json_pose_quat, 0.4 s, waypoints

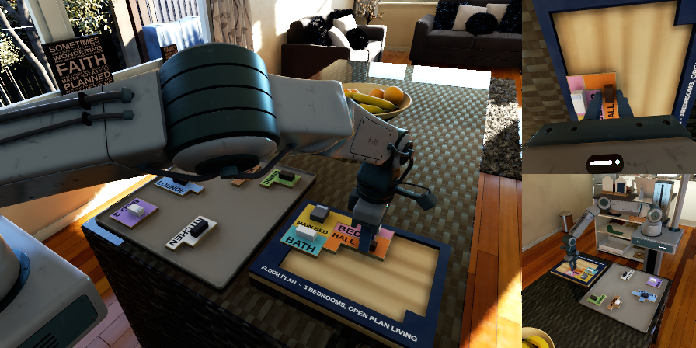R 568 -403 45, 0 1 -100, -100 0 0, 26. Base. Camera 68 -491 532, 69 47 -55, 54 -84 -6
{"arm": {"position": [0.568, -0.403, 0.045], "rotation": [0.002, -0.708, 0.706, 0.002], "gripper": 0.026}, "base": [0.000, 0.000, 0.000]}

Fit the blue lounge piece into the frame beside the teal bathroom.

{"arm": {"position": [0.568, -0.403, 0.062]}}
